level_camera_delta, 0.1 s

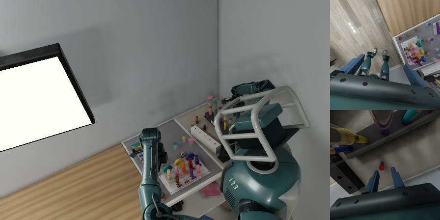R 322 1162 1325, -1 100 -1, -23 1 97, 33. L -137 867 689, 0 100 0, 18 0 98, 110. Base. Camera 1253, -8 62 78, 99 13 0

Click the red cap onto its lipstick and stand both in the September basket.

R502524501501499500500 L500500500
